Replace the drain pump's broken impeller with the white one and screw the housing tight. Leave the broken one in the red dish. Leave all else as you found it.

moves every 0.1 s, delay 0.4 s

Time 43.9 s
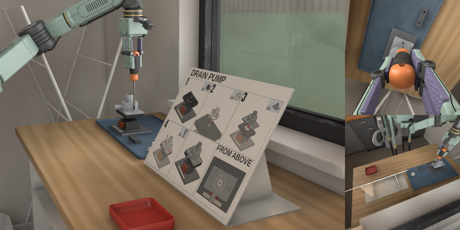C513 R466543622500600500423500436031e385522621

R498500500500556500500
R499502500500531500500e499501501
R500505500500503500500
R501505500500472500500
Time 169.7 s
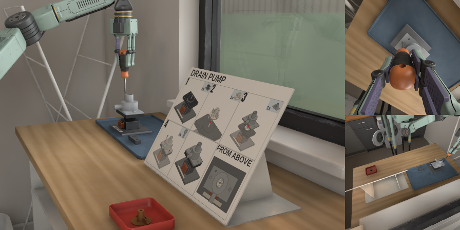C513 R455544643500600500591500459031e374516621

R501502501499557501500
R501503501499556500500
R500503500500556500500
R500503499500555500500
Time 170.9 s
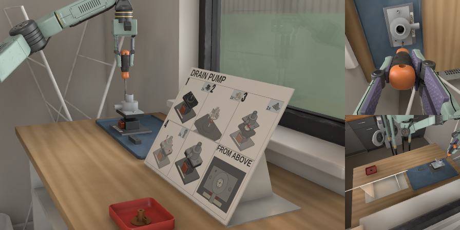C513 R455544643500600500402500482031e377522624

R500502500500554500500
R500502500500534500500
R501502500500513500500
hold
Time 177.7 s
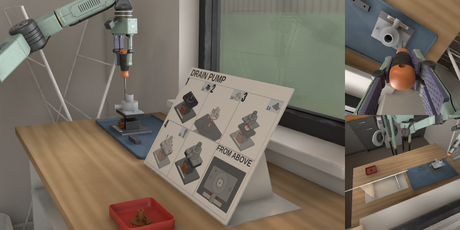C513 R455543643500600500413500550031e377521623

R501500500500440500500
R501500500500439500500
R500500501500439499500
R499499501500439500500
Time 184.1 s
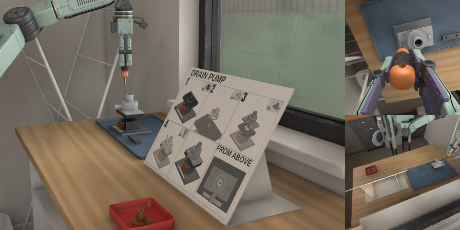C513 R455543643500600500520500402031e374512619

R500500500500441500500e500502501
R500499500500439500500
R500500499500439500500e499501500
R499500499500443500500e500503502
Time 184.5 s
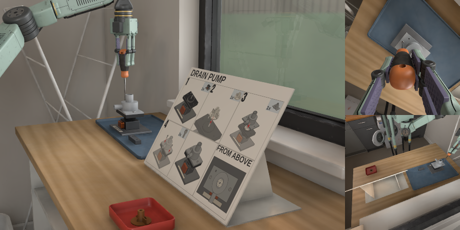C513 R455543643500600500593500463031e373512619

R500503500500469500500
R500506501500498500500
R500505500500528500500
R500502500500549500500
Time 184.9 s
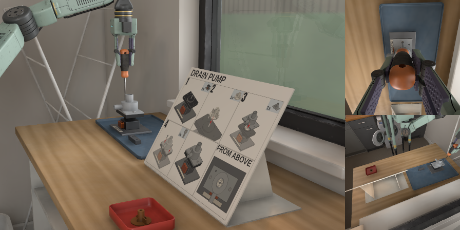C513 R455543643500600500588500548031e373511619

R500502500500559500500
R500502501499561500500
R500502501499562500500
R501502500500561501500
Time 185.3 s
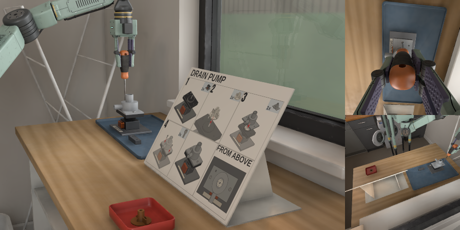C513 R455544643500600500587500549031e373513620

R501502500500561501500
R501502500500562500500
R500502500499561500500
R500502500500562500500
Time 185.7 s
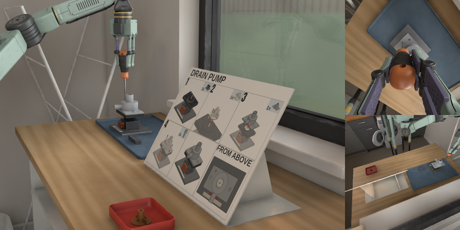C513 R455544643500600500590500456031e374518622

R500502500500562501500
R501502500500562501500e502504501
R501502500499562501500e499498498
R500502500499560500500
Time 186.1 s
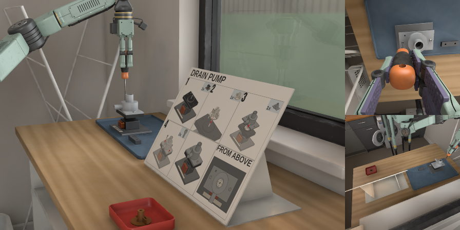C513 R455544643500600500524500403031e375521623

R500502500500561500500
R500502500500562501500e500501500
R500502500500562501500e498497499
R500502500500560500500
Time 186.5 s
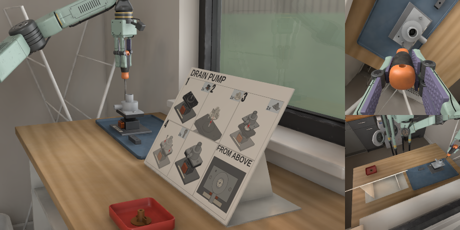C513 R455544643500600500440500420031e376522624

R500502500500561500500
R500502500500561501500e499498499
R500502500500562500500
R500502500500556500500
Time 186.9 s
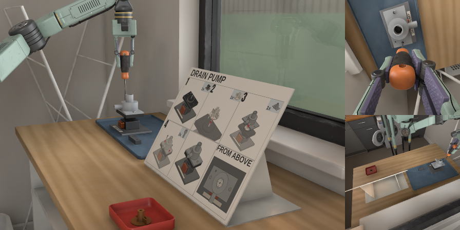C513 R455545643500600500400500496031e376522624

R500502500500537500500
hold
hold
hold
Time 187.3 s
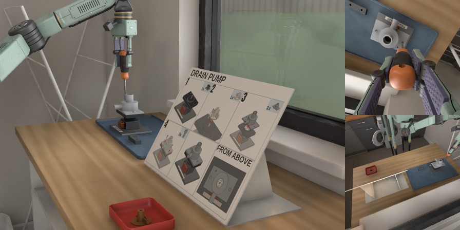C513 R455545643500600500433500574031e376522624

R501499501499496500500
R501497501499488500500
R500496500500470500500
R500497499501451500500
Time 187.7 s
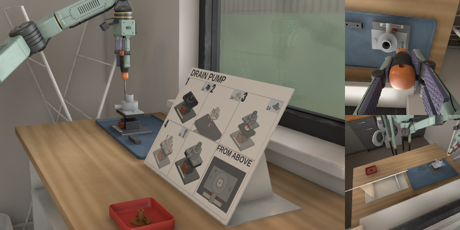C513 R455545643500600500450500587031e376523624

R500499499500442500500
R500500500500440499500e496489496
R500500501500439499500
R500499500500440500500
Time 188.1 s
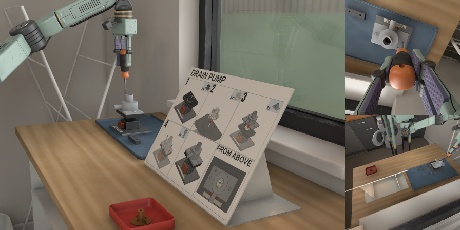C513 R455544643500600500426500567031e377522624

R501499500500441500500
R501500500500440500500
R500500501500439499500
R499499501500441499500
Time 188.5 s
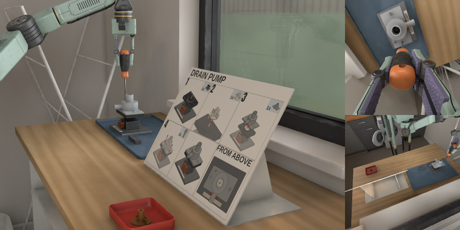C513 R455544643500600500401500486031e375518622

R499499501500440500500
R500499500500440500500e500496497
R500500500500440500500
R500500501500441500500e500501501
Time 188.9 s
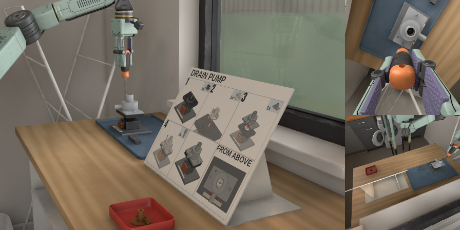C513 R456544643500600500447500415031e374514620

R499499501500440500500
R499500500500440500500e498499500
R499500500500440500500e499502501
R500500500500440500500
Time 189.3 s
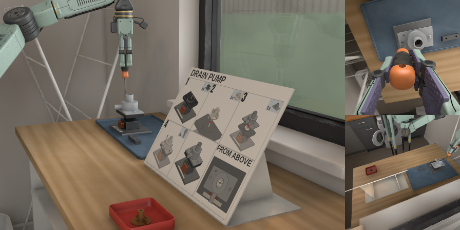C513 R455544643500600500531500405031e374512618

R500500500500441500500e500501500
R500499499500440500500
R499500499500440500500e499502501
R499500500500444500500e499503502
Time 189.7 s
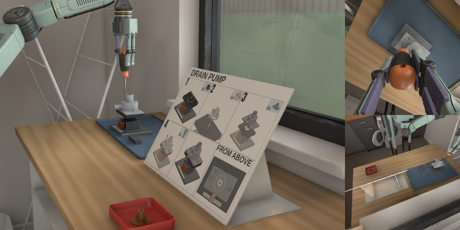C513 R455544643500600500593500464031e373512619

R500503500500469500500
R500505500500498500500
R500505500500528500500
R500502500500549500500
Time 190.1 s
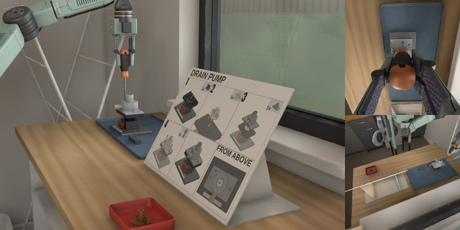C513 R455543643500600500592500539031e373511619

R501502500500559501500
R501502500500560501500
R500502501499560500500
R500502501499560500500e500507503
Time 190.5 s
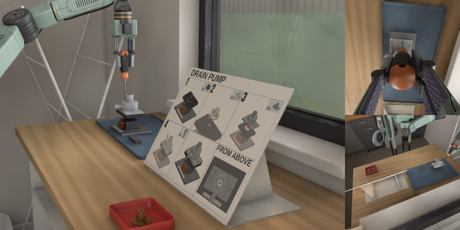C513 R455545643500600500592500539031e373513620

R500502500499561500500
R501502499500562500500
R501502500500561501500
R501502500500561501500
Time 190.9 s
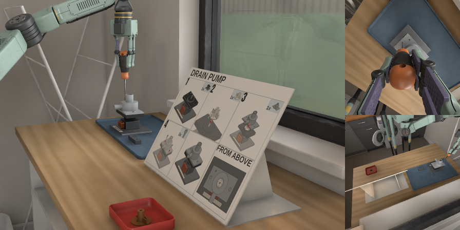C513 R455545643500600500594500466031e374517622

R500502500500562500500
R500502500499561500500
R500502500499560501500e500501500
R500502500500560501500
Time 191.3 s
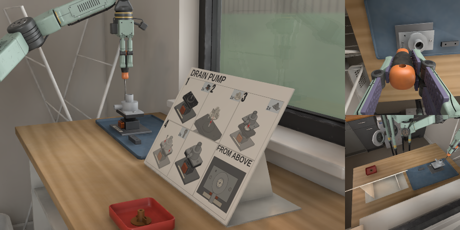C513 R455545643500600500523500403031e375520623

R500502499500562500500
R500502500500560501500e501503501
R500502500500561501500e498496498
R500502500500561500500
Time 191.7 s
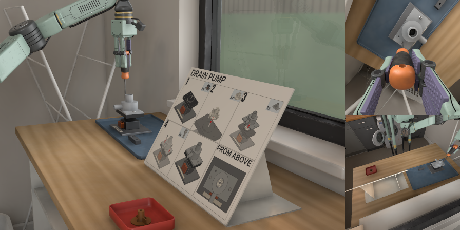C513 R455545643500600500439500420031e376522624

R500502500500560500500
R500502500500561501500e499499500
R500502500500561501500
R500502500500557500500e499501501
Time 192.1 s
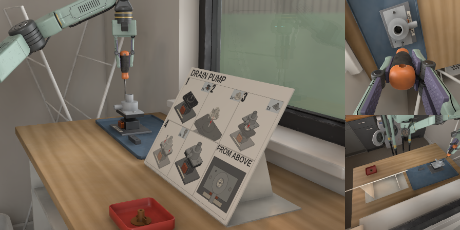C513 R455545643500600500401500485031e376522624

R500502501500537500500
R500502500500514500500
hold
hold
